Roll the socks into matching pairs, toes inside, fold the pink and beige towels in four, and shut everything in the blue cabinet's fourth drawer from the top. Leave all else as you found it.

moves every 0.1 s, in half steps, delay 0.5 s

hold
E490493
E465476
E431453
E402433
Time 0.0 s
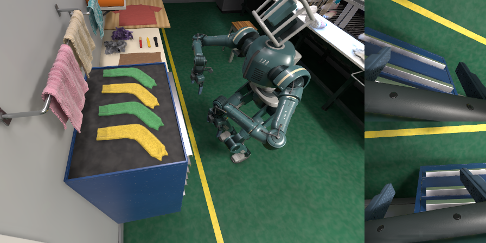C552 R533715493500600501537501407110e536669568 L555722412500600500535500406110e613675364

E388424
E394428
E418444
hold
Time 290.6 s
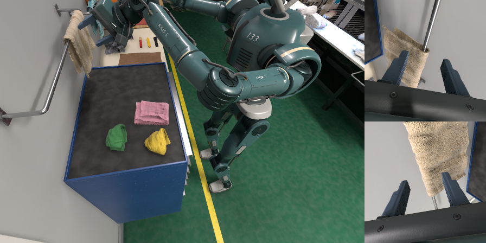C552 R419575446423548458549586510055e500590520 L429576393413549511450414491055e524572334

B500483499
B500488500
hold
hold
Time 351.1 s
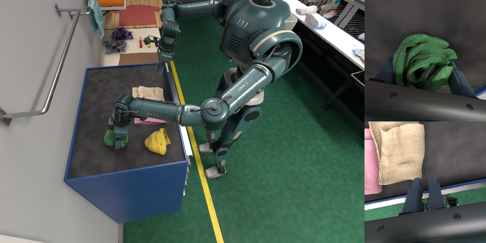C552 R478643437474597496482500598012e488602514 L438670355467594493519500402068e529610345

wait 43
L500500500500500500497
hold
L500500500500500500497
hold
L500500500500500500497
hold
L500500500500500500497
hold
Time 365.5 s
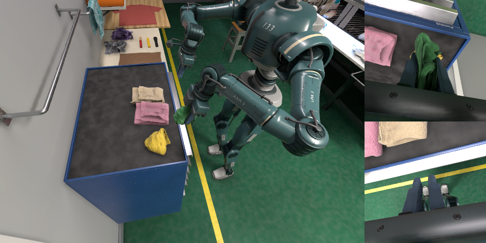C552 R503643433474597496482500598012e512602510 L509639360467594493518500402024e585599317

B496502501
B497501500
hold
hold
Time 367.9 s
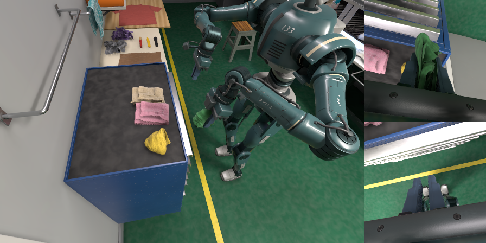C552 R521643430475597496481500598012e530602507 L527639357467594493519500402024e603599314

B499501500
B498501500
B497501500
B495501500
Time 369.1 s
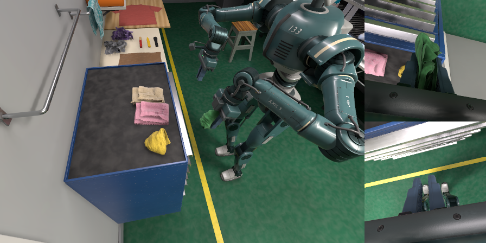C552 R527643429474597496481500598012e536602506 L533639356467594493519500402024e609599313

B493502500
B494502500
B496502500
B498501500
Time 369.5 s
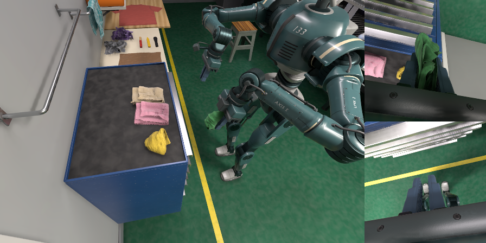C552 R531643428474597496481500598012e540602505 L538639355467594493519500402024e613599312

hold
hold
hold
hold
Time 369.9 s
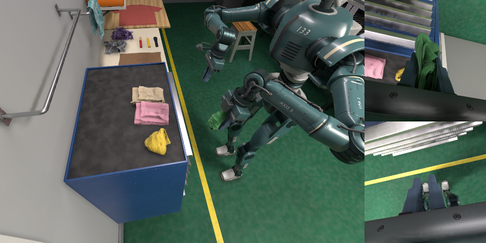C552 R534643428474597496481500598012e544602505 L541639355467594493519500402024e617599312

hold
R500506500e500506500 L500506500e500506500
R500516500e500516500 L500516500e500516500
R500528500e500528500 L500528500e500528500
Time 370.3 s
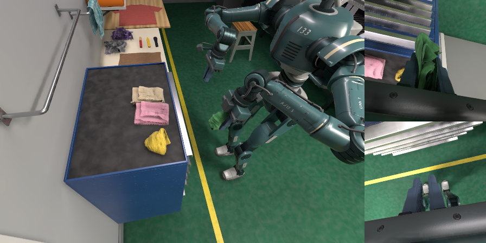C552 R534643428474597496481500598012e544602504 L541639355467594493519500402024e617599312

R500538500e500538500 L500538500e500538500
R500546500e500544500 L500546500e500544500
R500552500e502548500 L500552500e500546498
R500552500e502548500 L500550500e502546500
R500538500e500538500 L500538500e500538500
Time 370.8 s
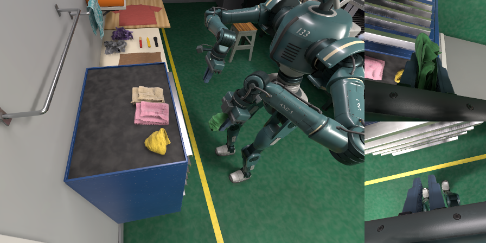C552 R535645428474597496481500598012e544604504 L541641355467594493519500402024e617600312

R500538500e500538500 L500538500e500538500
R500538500e500538500 L500538500e500538500
R500538500e500536500 L500538500e500538500
R500534500e500536500 L500536500e500536500
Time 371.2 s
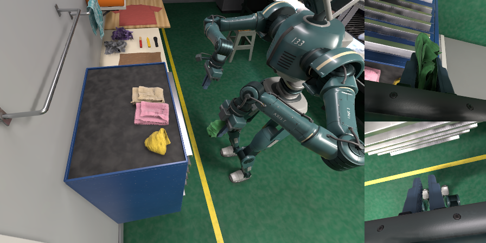C552 R535656428475597496481499598012e544614504 L541652355467594493519500402024e617610312

R500536500e500536500 L500536500e500536500
R500536500e500534500 L500534500e500536500
R500534500e500534500 L500534500e500534500
R500530500e500534500 L500532500e500532500
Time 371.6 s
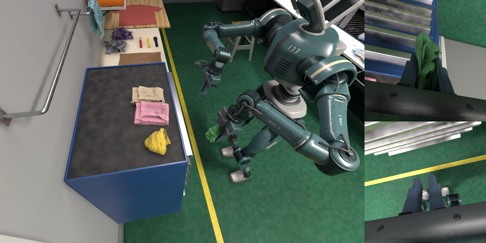C552 R534665427474597496481500598012e545622505 L541661355467594493519500402024e618618312

R500530500e500532500 L500532500e500532500
R500532500e500532500 L500532500e500532500
R500534500e500532500 L500532500e500532500
R500532500e500532500 L500530500e500532500
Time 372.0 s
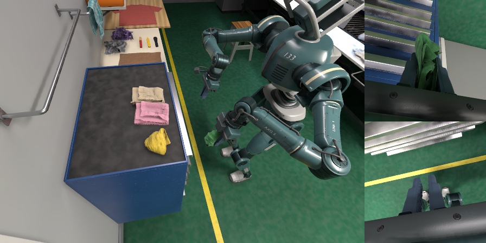C552 R534672427474597496481500598012e545630505 L541667355467594493519500402024e618626312

R500532500e500532500 L500530500e500532500
R500532500e500532500 L502532500e500532500
R500534500e500532500 L500534500e500532500
R500532500e500532500 L500532500e500532500
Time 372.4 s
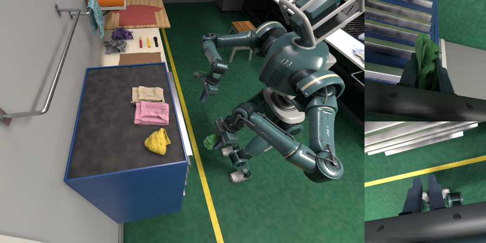C552 R534680427474597496481500598012e545637505 L541676355467594493519500402024e618634312

R500530500e500532500 L500530500e500532500
R500524500e498528500 L500524500e498530500
R500514500e498520500 L500514500e498522500
hold
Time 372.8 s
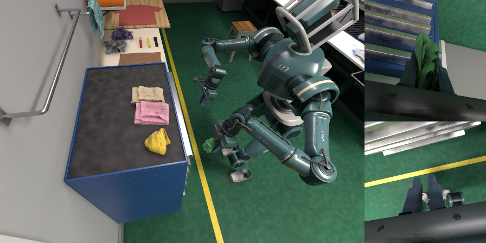C552 R534687427475597496481500598012e545645505 L541683355467594493519500402024e618641312

hold
hold
R500502500
hold
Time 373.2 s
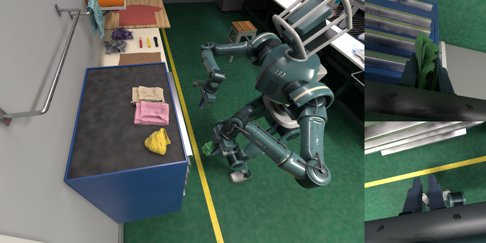C552 R534693428475597496481500598012e544651505 L541689355467594493519500402024e617647312

hold
R504504499500498498500
R513510498500494492500
R521518496499488484500
R529522496498482479500
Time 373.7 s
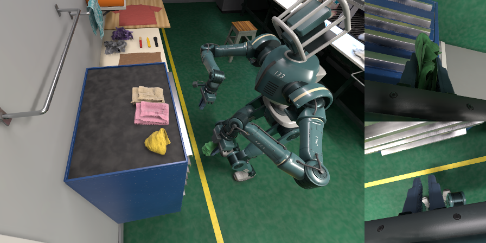C552 R534693428474597496481500598012e544652504 L541689355467594493519500402024e617649312

R540526493497478473500
R551530491494474466500
R559528489491470462500
R566526486486466459500e508528510
R572520484479464453500e510530512
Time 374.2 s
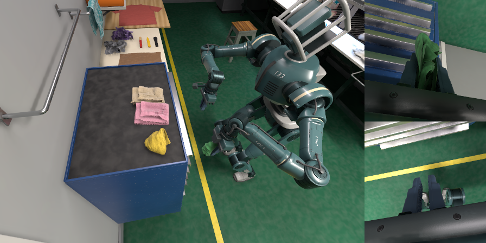C552 R537695427481598494477501597012e545654505 L541689355467594493519500402024e617649312

R575512482471464450500e514538511
R578500478463466448500e518544512
R574488474455470448500e520546512
R569476471447474447500e524548513
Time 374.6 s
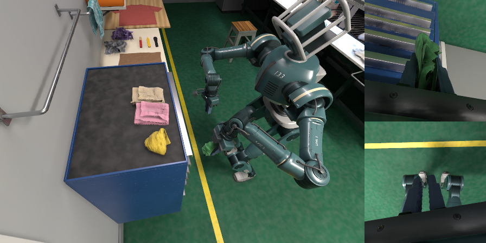C552 R548701425507599489460512591012e546660506 L541689355467594493519500402024e617649312

R557464470439480447500e526548515
R540454471432490450500e529548518
R520446469430502454500e533550519
R497442471427514455500e535548517
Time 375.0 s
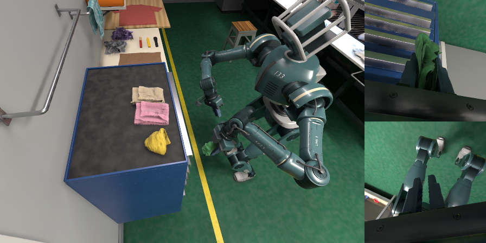C552 R564703421547585477448547571012e549668508 L541689355467594493519500402024e617649312

R474446475427526457500e539548518
R449452482430540462500e543546521
R429464490437550467500e545544521
R409480497445560469500e545542519
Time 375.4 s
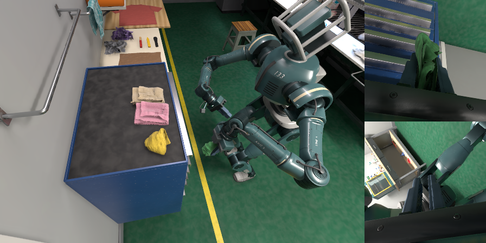C552 R577696415579544457468589532012e555678511 L541689355467594493519500402024e617649312

R395500506454568473500e547540519
R386522521468574475500e549536520
R384546532480576476500e551534520
R388566541490574478500e547530519
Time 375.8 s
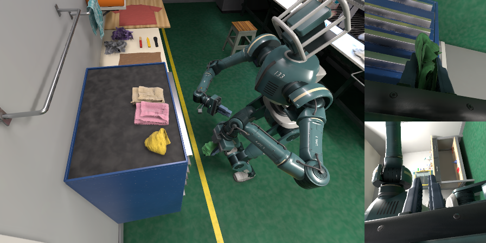C552 R572684409574488433500598482012e563688515 L541689355467594493519500402024e617649312

R394584551500574480500e548528517
R407598559510568480500e548522517
R422608566516562481500e546518517
R436614569522558480500e544518517
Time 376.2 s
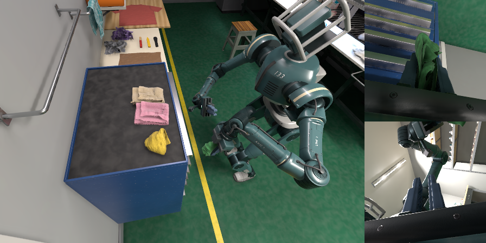C552 R550683410528451418501586449012e573697519 L541689355467594493519500402024e617649312

R452614568524550480500e542514516
R466612569526542481500e538512514
R479606567528536481500e534508513
R490598563526530481500e532506512
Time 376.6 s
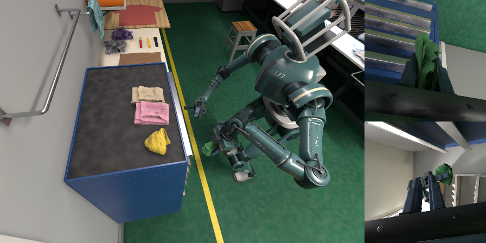C552 R527701421474449418487586451012e583702523 L541689355467594493519500402024e617649312

R495586556523524484500e527506509
R501574547521520486500e523506507
R505560538517516487500e519504506
R504544529512510490500e513502505
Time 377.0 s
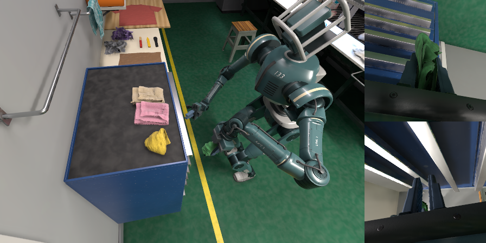C552 R515725436438470428486595473012e592706527 L541689355467594493519500402024e617649312

R504530521509506494500e509502504
R502516511
hold
hold
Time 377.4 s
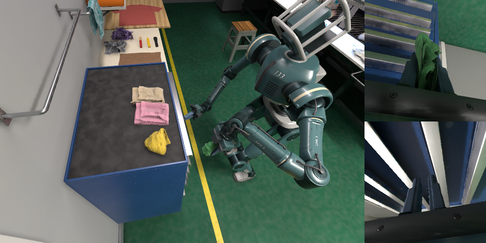C552 R514745448422492438495600493012e598707529 L541689355467594493519500402024e617649312

hold
R491494492500500500538
R480488486
R477486483
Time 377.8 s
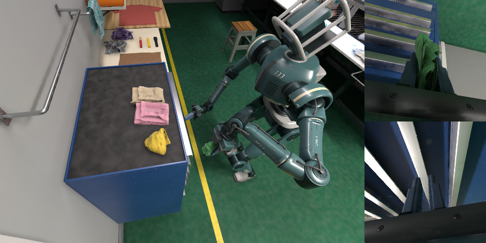C552 R514752453419500442500600500012e600707530 L541689355467594493519500402024e617649312

R479490484
R479492484500502498500
R479492484
R478492486
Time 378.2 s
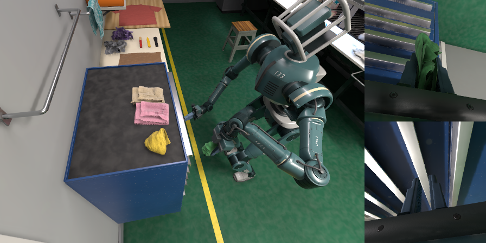C552 R513751452419500442500600500019e599707529 L541689355467594493519500402024e617649312

R478496486
R480498486
R480500486
R480500486
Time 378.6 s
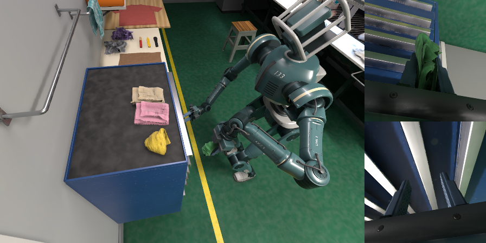C552 R508749448418500443500600500050e597708526 L541689355467594493519500402024e617649312

R478500486
R478500488
R480500486
R480500486
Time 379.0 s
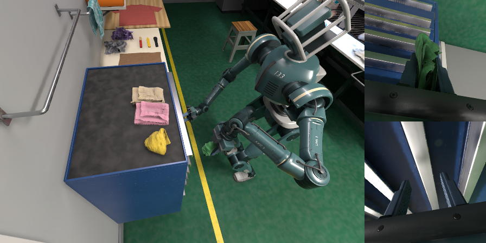C552 R504748445418500443500600500050e594708522 L541689355467594493519500402024e617649312

R480500488
R480500488
R482502488
R489500494
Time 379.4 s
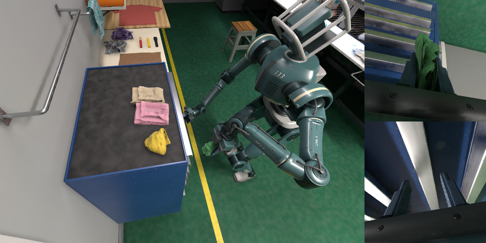C552 R499748442418500443500600500050e590708518 L541689355467594493519500402024e617649312

hold
R500500500
hold
R500500500500500500460
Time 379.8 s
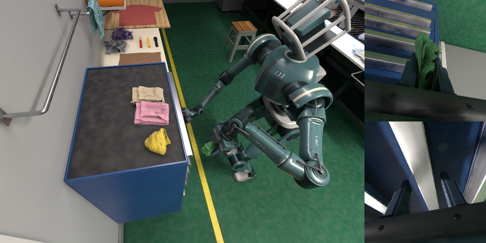C552 R495748439418500442500600500050e587707514 L541689355467594493519500402024e617649312

R500500500500500500460
R500500500500500500460
R500500500500500500461
hold
hold
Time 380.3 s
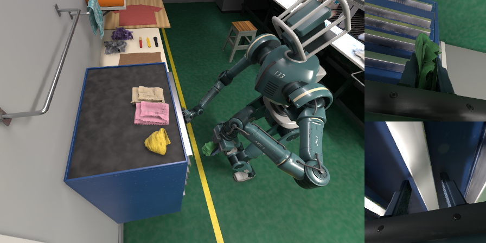C552 R494748438418500442500600500050e586707513 L541689355467594493519500402024e617649312

hold
hold
R502494500
R506494501
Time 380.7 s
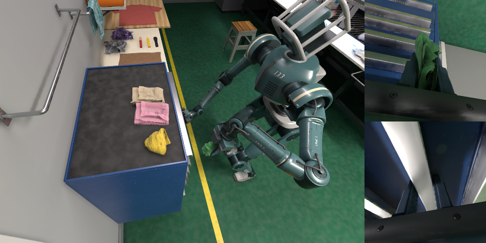C552 R494749438418501442501600500025e586707513 L541689355467594493519500402024e617649312

R510496502
R514496501
R518496501
R522496502
R524496503e515502519
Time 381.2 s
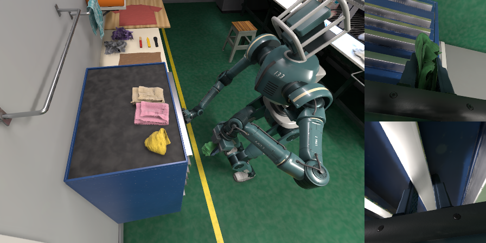C552 R494749438418499442500600499024e586707512 L541689355467594493519500402024e617649312

R524496503
R520496502
R518496501
R516496501
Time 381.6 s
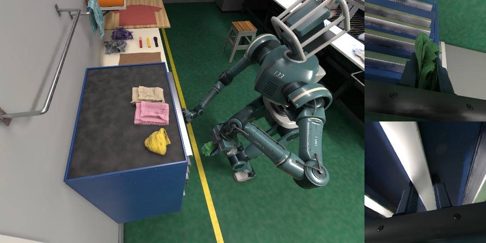C552 R495749438418499442500600499024e586708513 L541689355467594493519500402024e617649312

R514496501
R510496500
hold
hold
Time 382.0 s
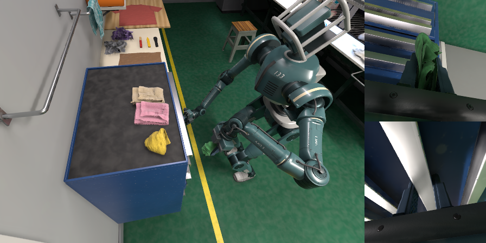C552 R499749439418499443500600499024e588708515 L541689355467594493519500402024e617649312

hold
R506496499
R514498501
R524498501
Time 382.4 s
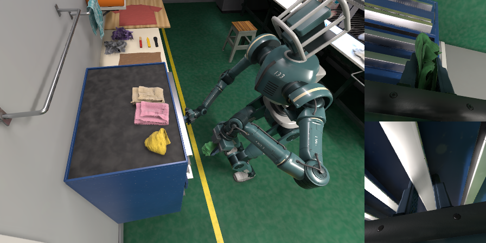C552 R501749440418499443500600499024e591708517 L541689355467594493519500402024e617649312

R530498502
R534498503
R538498503
R542498504502498500500
R546498503
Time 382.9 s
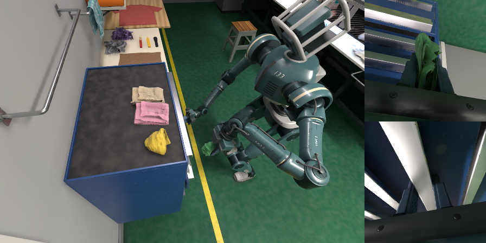C552 R503749440418499443500600498024e592709517 L541689355467594493519500402024e617649312

R552498504
R556498505
R558498503
R558498503
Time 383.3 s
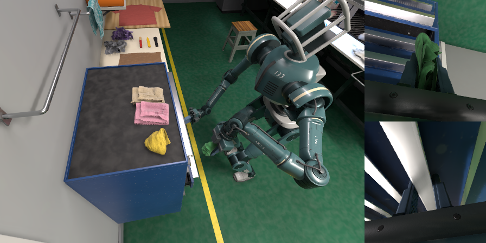C552 R510749442418499443500600498024e597710521 L541689355467594493519500402024e617649312

R558498503
R558498503
R557498501
R551498500
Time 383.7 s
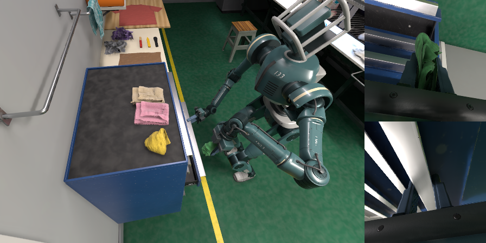C552 R520749444418499443500600498024e605710525 L541689355467594493519500402024e617649312

R535496497e509494516
R518496493e482492517
R518496493
R518496493e485492513
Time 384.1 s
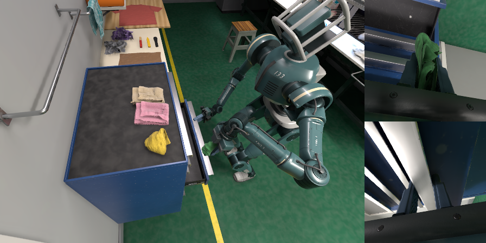C552 R531749446418499443500600498024e613710529 L541689355467594493519500402024e617649312

R516496493e473488513
R512496492e473490511
Re474490509
R512496492e474490509
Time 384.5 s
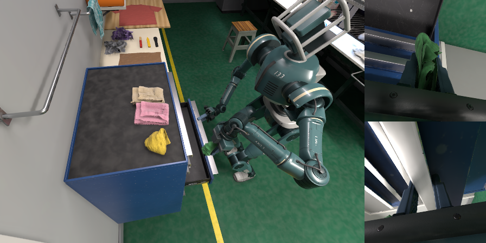C552 R537749447418499443500600498024e615709533 L541689355467594493519500402024e617649312

R514496492
hold
hold
hold
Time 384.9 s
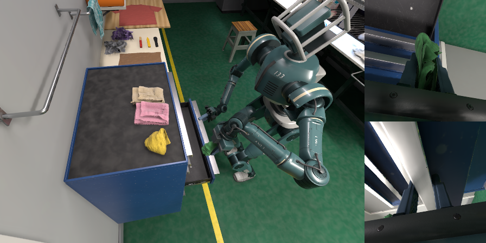C552 R539749448417499444500600498024e611707535 L541689355467594493519500402024e617649312

R500500500500500500500
hold
hold
hold
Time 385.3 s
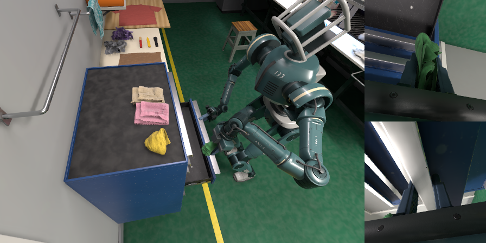C552 R540749448417499444500600498024e608705536 L541689355467594493519500402024e617649312

R500500498500500500526
hold
R500500500
hold
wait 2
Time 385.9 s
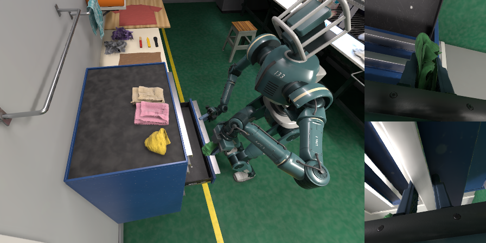C552 R540749448417499444500600498024e608706536 L541689355467594493519500402024e617649312

hold
hold
R514498531504498499500
R529494563
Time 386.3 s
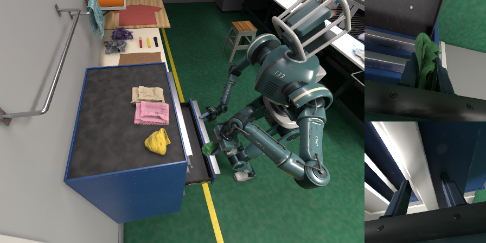C552 R540749448417498444500600498050e608706536 L541689355467594493519500402024e617649312

R529496573500498500500
R522496565
R511498539e521486520
Re541506500
Re551516488
Re554516484
